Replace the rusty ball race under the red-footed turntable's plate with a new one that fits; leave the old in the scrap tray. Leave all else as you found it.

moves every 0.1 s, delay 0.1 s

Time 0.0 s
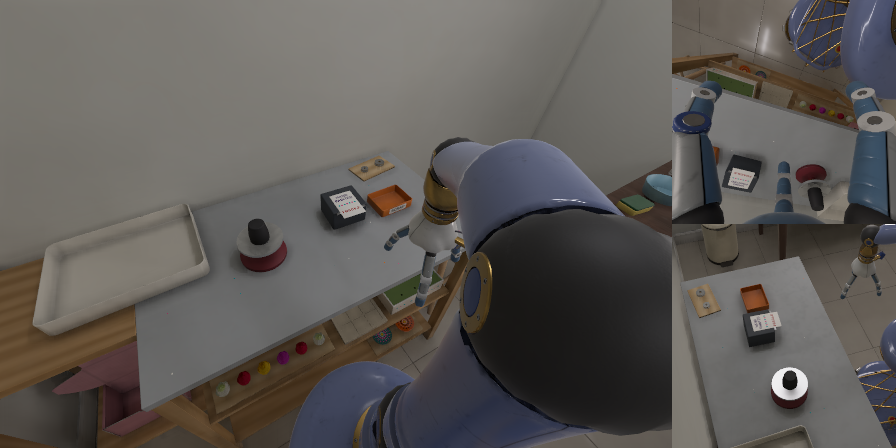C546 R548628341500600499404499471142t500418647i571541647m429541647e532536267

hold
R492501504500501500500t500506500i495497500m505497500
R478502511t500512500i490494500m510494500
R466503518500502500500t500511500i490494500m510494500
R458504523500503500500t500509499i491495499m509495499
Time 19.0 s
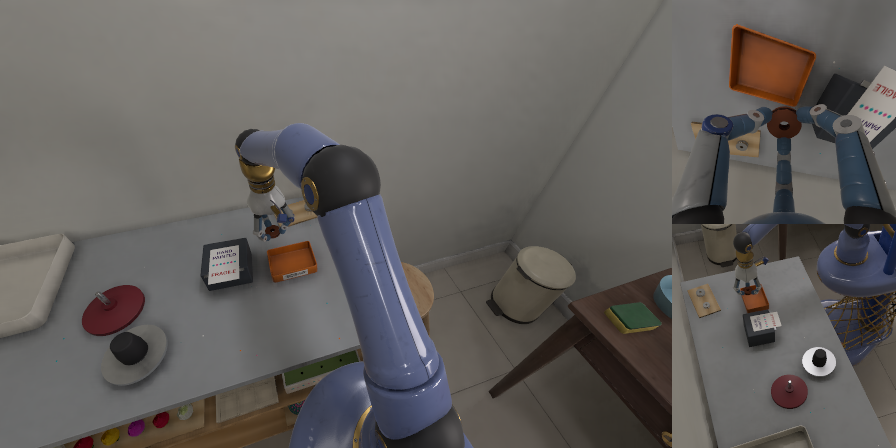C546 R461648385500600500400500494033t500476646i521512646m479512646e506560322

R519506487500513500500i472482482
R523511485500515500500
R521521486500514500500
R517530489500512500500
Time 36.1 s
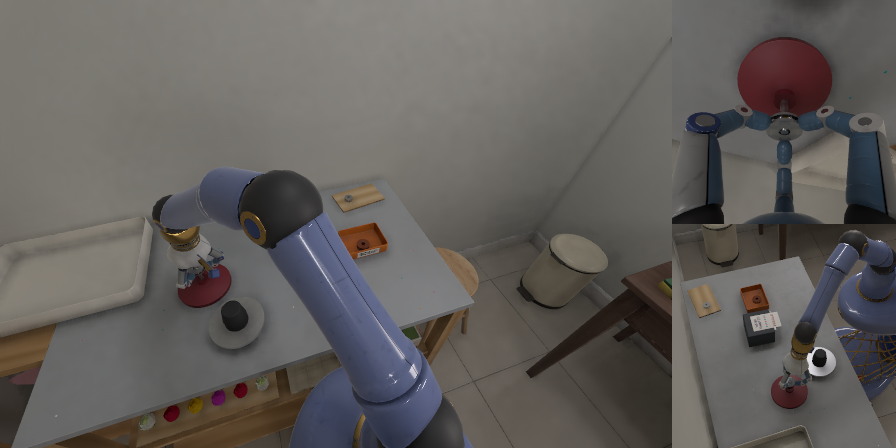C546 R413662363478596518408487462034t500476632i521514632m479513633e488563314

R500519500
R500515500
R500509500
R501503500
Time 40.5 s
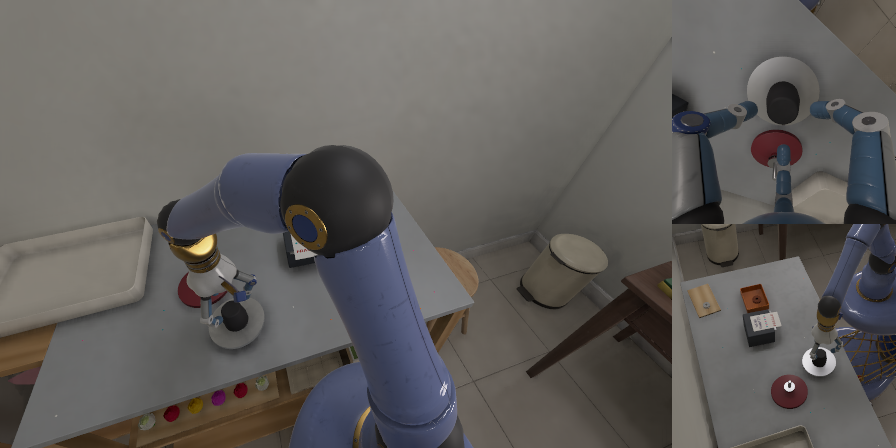C546 R444650333501600500407501463066t500459643i535521643m464520643e504546298

hold
R500512500
R501524500
R501530500500500501500
R501531500
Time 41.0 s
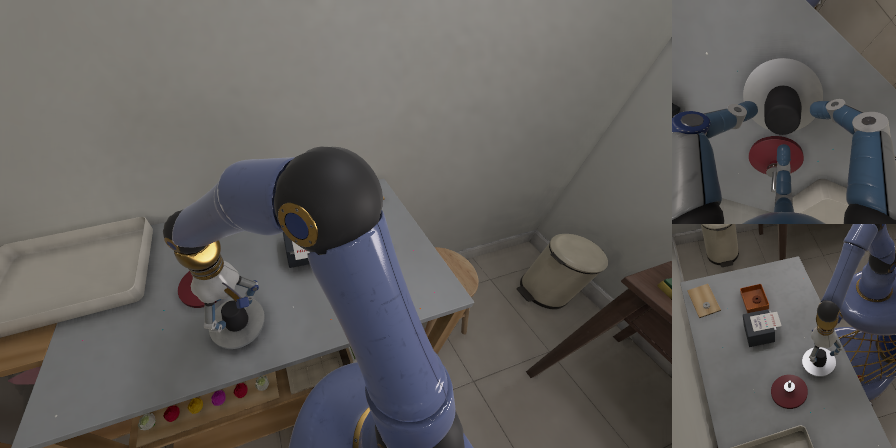C546 R444657333501600500407501463066t500459643i535521643m464520643e503547300

R501528500
R500522501
R501512500
hold
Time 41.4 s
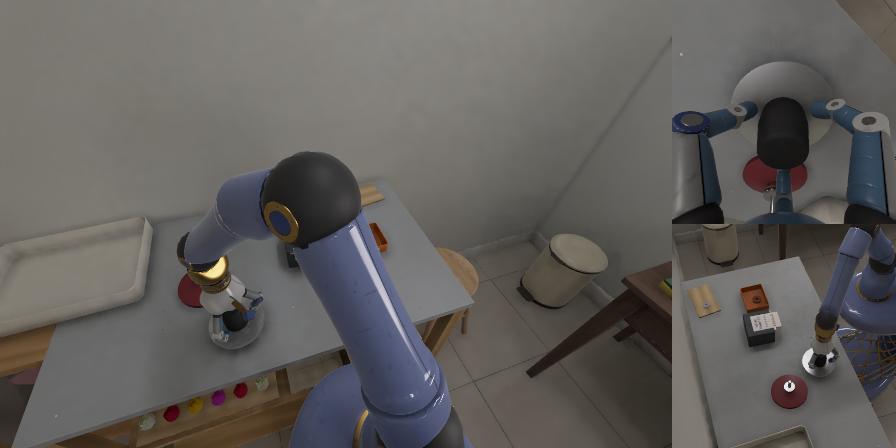C546 R444668333500600500407500463066t500459643i535521643m464520643e498551305

hold
Rt500503498i498498497m503499497
Rt500507493i493496490m508496490
Rt500511492i494496495m506497495
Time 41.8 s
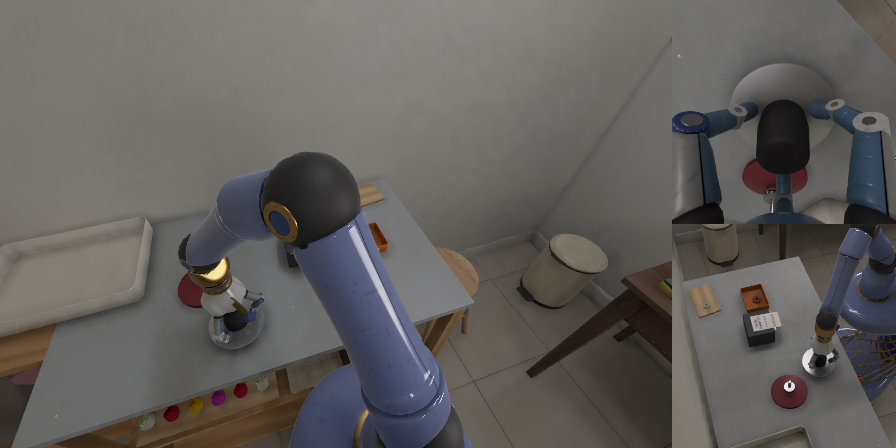C546 R444669333500600500407500463062t500461641i533519641m467519641e498552305

Rt500509497i494496500m506497500
Rt500511499i486492499m515491498
Rt500517495i476486490m526484489
Rt500519492i475486487m527484486
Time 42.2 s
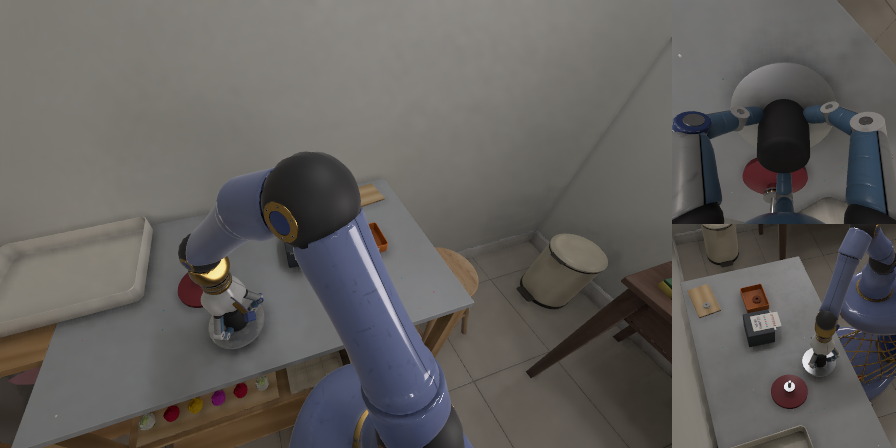C546 R444668333500600500407500463050t500467639i528516639m471517639e498551305

hold
Ri476488487
hold
Rt500519491
R500499500
R500494500
R500487500
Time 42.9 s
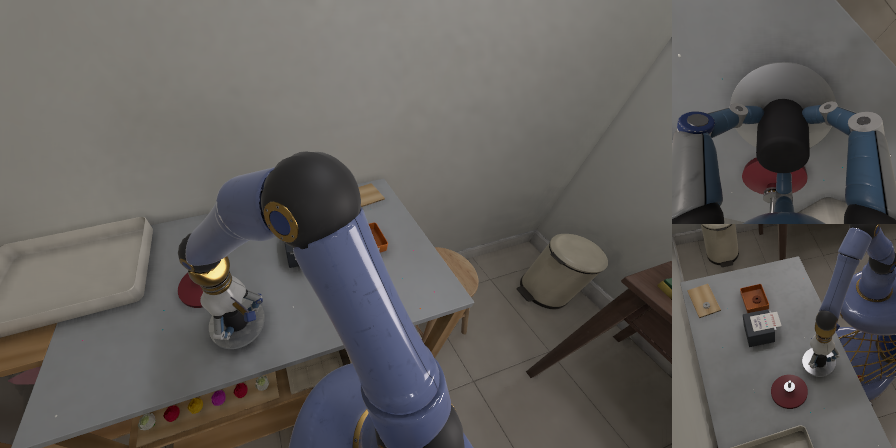C546 R444668333500600500407500463049t500467639i527515639m471517639e498551305

R500474500
R500461501
R495454506
R488454512
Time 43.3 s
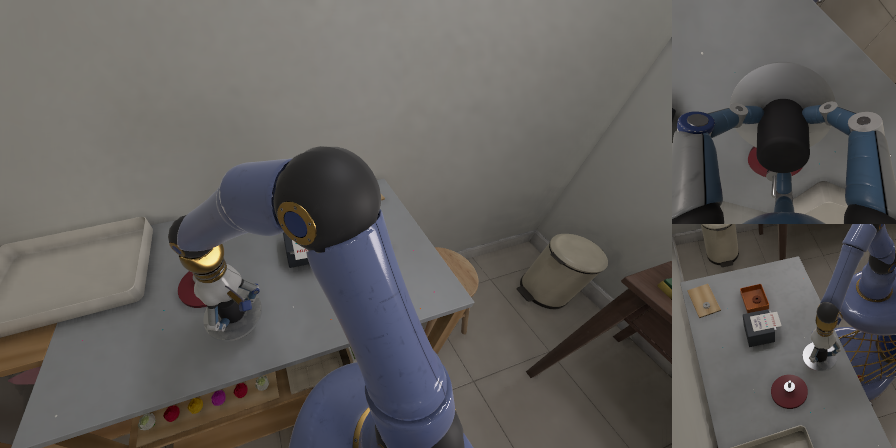C546 R444655333500600500407500463049t500467639i527515639m471517639e502548301

R477467522
R468481531
R464493536
R463499536
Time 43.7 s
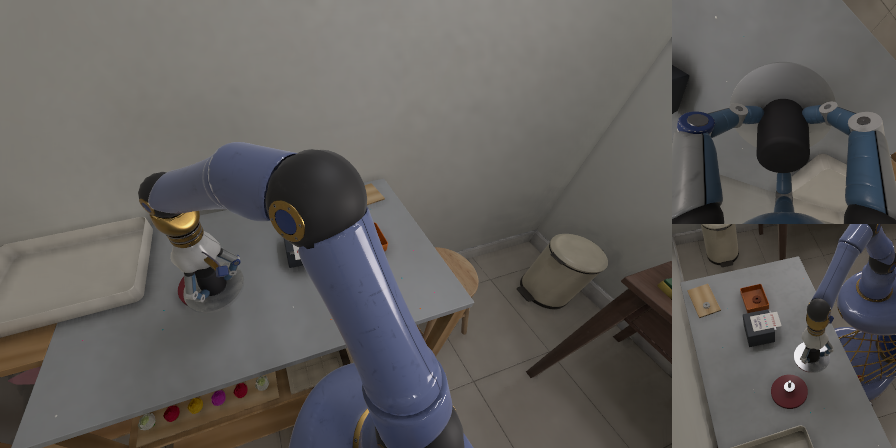C546 R432643344500600499407500463049t500467639i527515639m471517639e500550304

R464501534
R466501532t500519492i475488487m525484486
R474501526
R481501518
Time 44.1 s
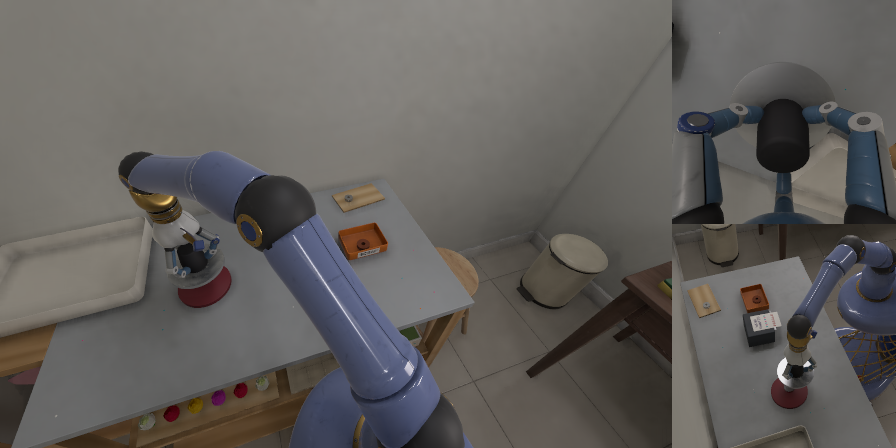C546 R417644359501600499407500463049t500467639i527515639m471516639e486566315

R490499509
hold
R500498500
hold
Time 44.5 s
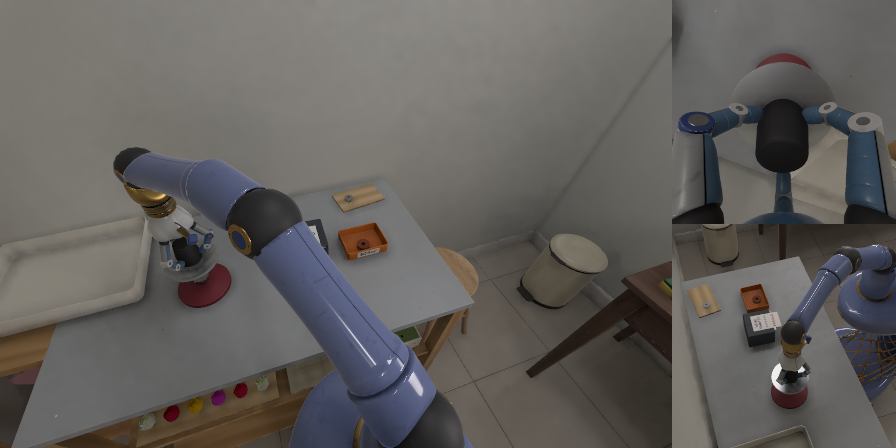C546 R413644362500600500407500463049t500467640i526515639m471516639e481573318

hold
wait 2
R501499500
hold
hold
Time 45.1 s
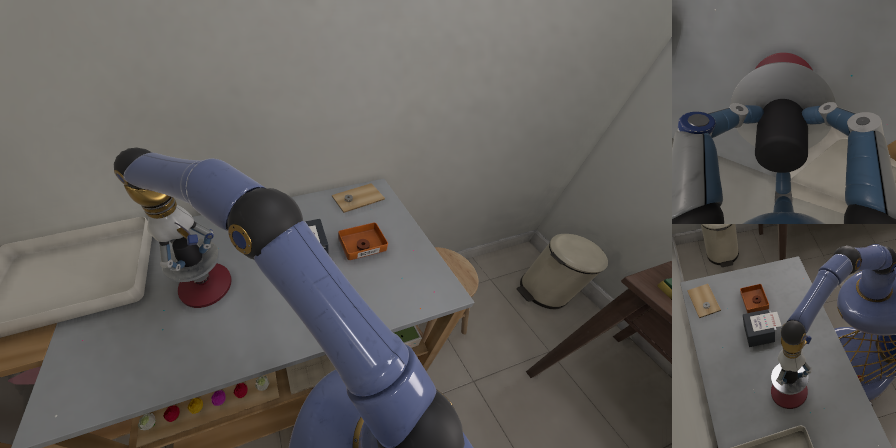C546 R414645362500600500407500463049t500467640i526515639m471516639e481573318

hold
R500501499
R500505499500500499500
R500508499
R500509499
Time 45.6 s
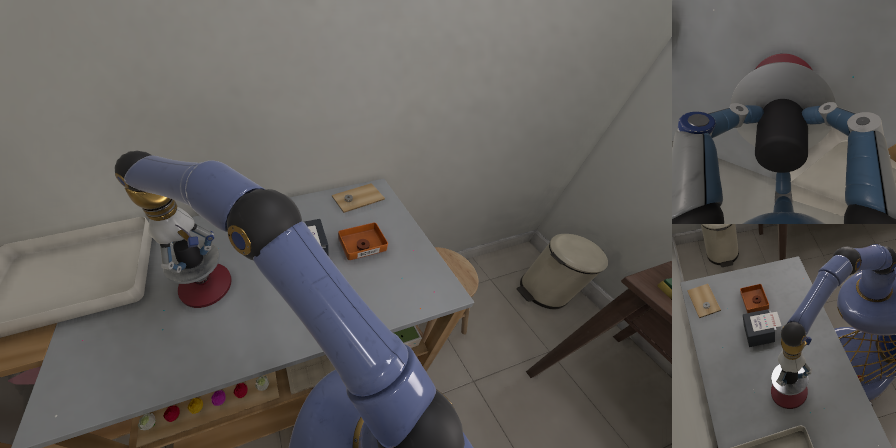C546 R413647362501600500407501463049t500467640i526515639m471516639e481573318

R501511500t500520490m527486485
R501512500
R500513500
R500513500
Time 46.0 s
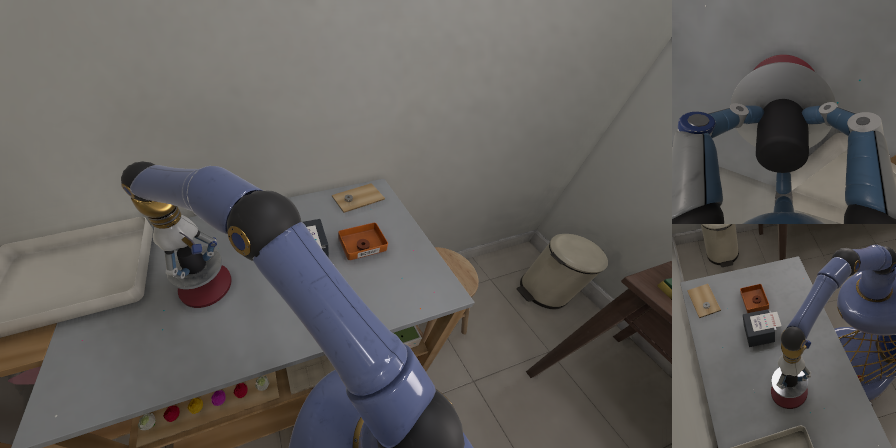C546 R414653362501600500407501463049t500467640i527515639m471516639e481574319

R500511499
R501507499
R501503500
R500500500
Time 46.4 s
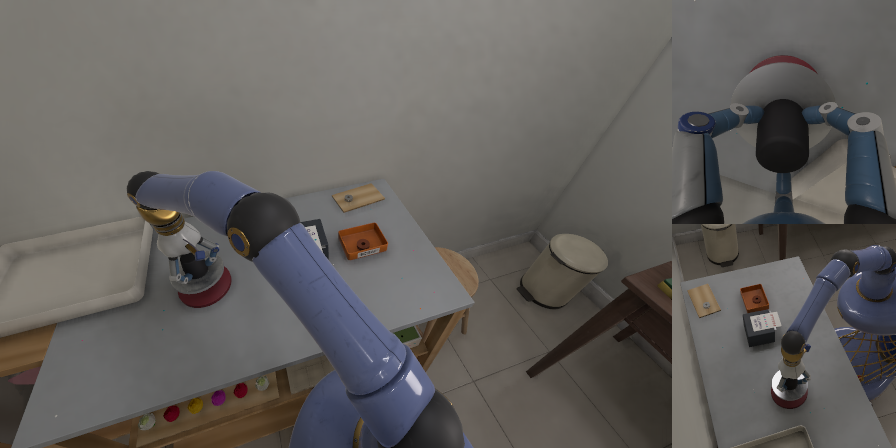C546 R414657362501600500407501463049t500467639i526516639m471516639e480576320

hold
hold
R500498500
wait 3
R500500500t500512496i484493493m517490493
R500501500t500502499i497499499m503498499
Rt500499501i500500501m500500501
Rt500499502i501500503m499501503
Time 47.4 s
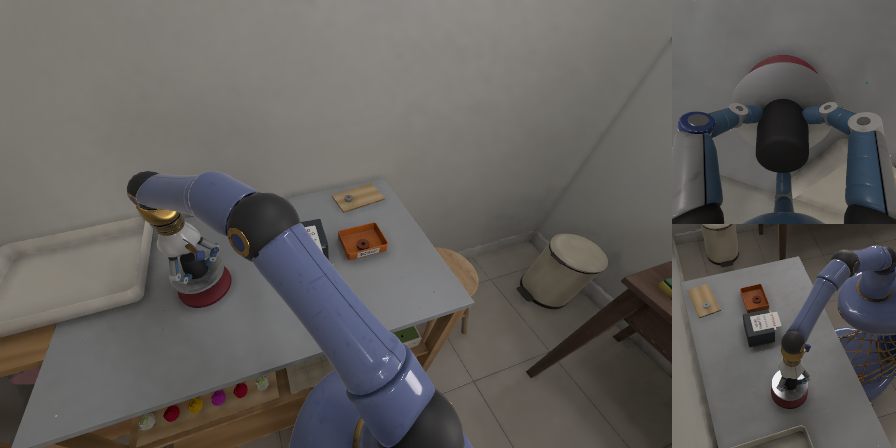C546 R413657362501600500407501463051t500466640i527516639m470517639e480576320

Ri501501504m499501504
Rt500500502
Ri500500502m500500502
Rm501500500
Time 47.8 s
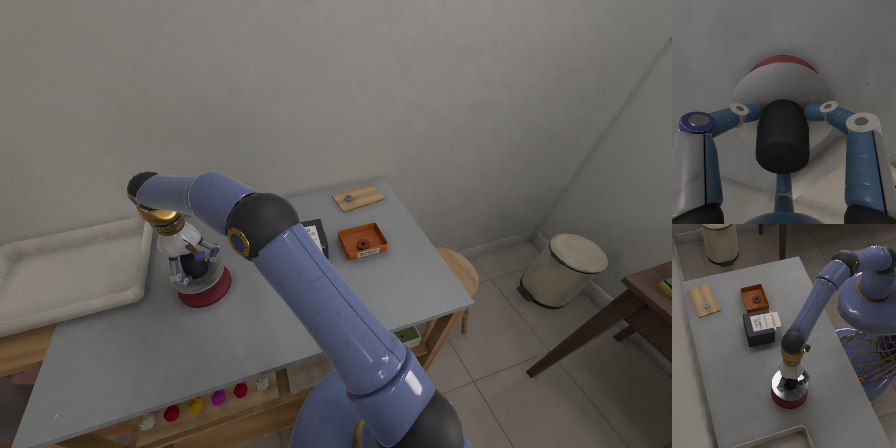C546 R413657362501600500407501463055t500465643i529517643m468518643e480576320

Rt500499501i499499499
hold
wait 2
R500495500
R500486500
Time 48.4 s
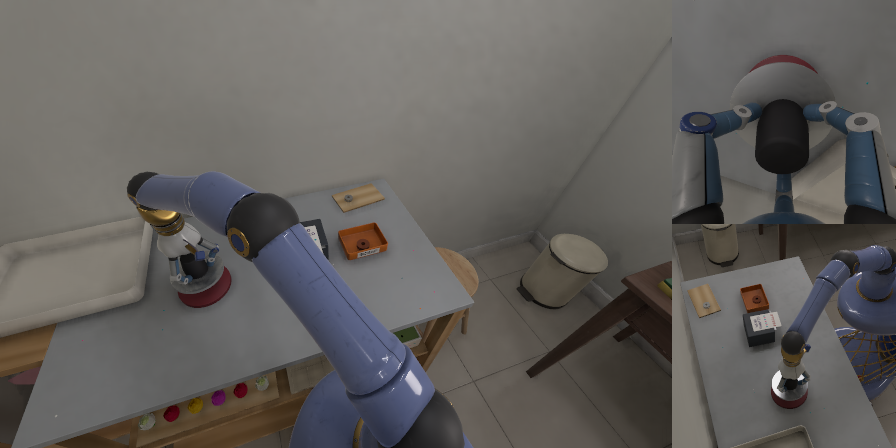C546 R413657362501600500407501463054t500463644i529517643m469518643e480576320

R501475499
R501465499i499500499
R502458499t500492504i506504504m494503504
R506456496t500486504i514508505m488507504
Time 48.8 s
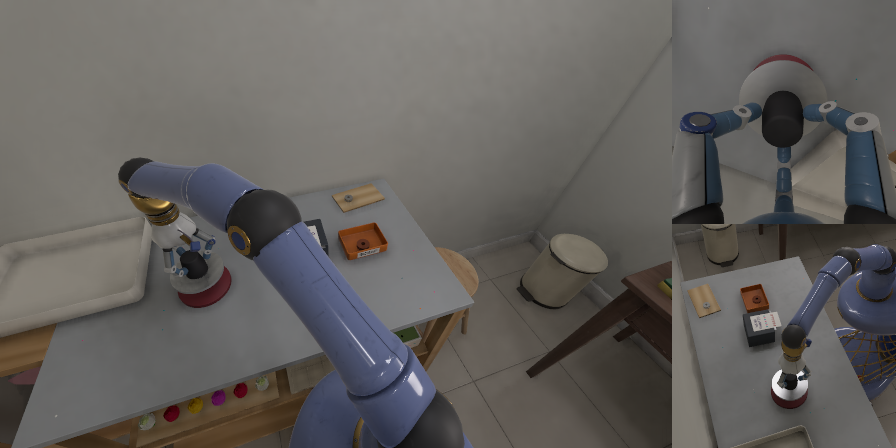C546 R413647362501600500407501463054t500463644i528516643m469518643e481573318

R512460490t500482502i519511503m484509502
R522469482t500484500i517510501m485509501
R530478476t500490499m489506500
R535485473
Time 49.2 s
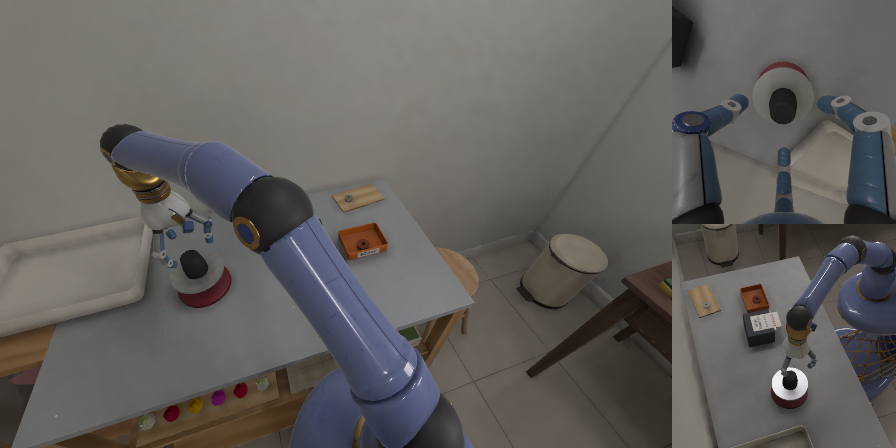C546 R419630357500600500407500463093t500444647i546527647m453527647e487563313

R535489473i503501499
R534491474
R530492477
R522494482
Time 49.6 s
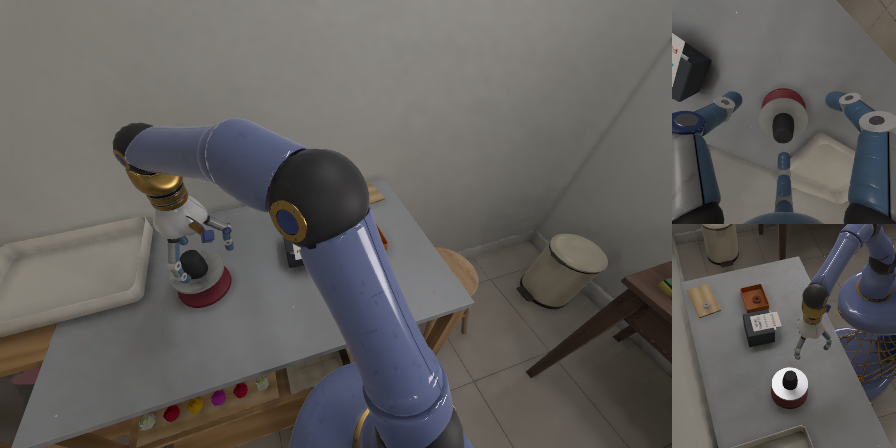C546 R434625346500600501407500463104t500440647i552530647m448530647e502549302

R514496489
hold
R502500499
hold
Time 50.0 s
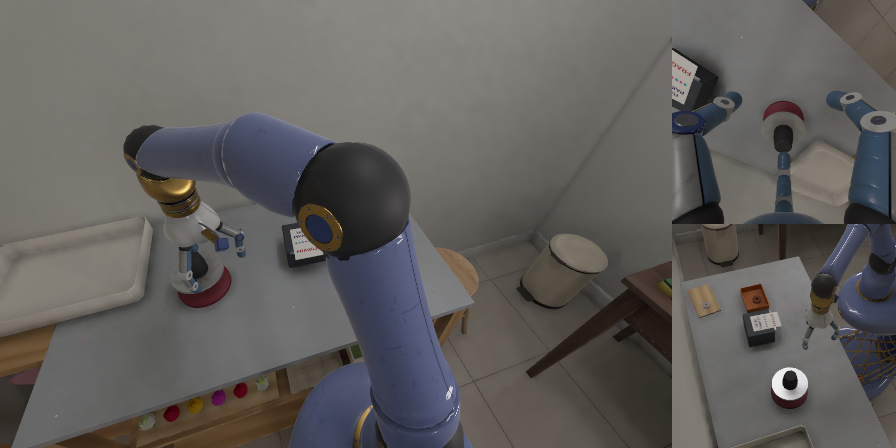C546 R441623340500600500407501463105t500440647i553530646m448530647e507544297

hold
hold
hold
hold
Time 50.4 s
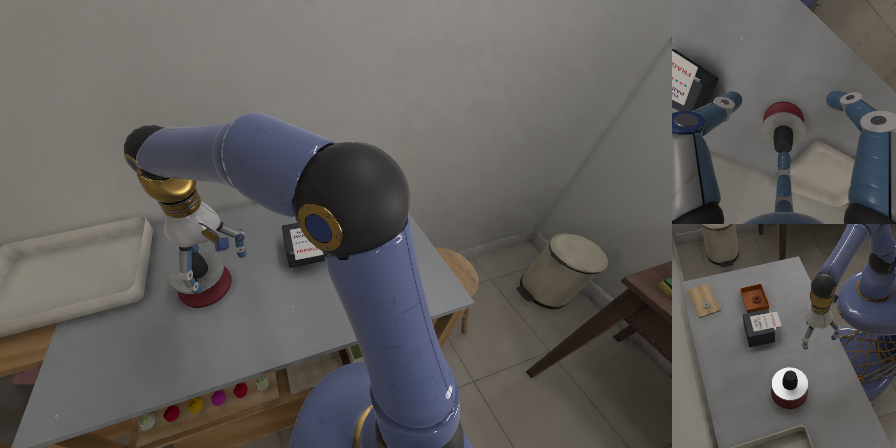C546 R441623340501600500407501463105t500440647i553530646m448530647e507544297

hold
hold
hold
hold
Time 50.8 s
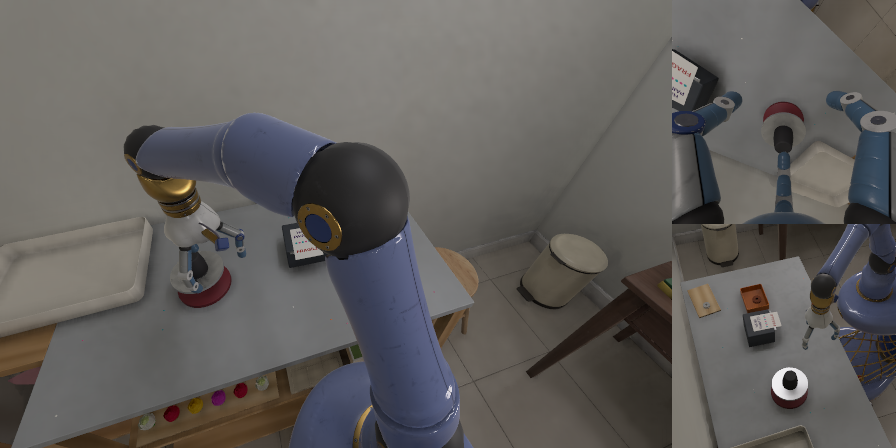C546 R441623340501600500407501463105t500440647i553530646m448530647e507544297

done
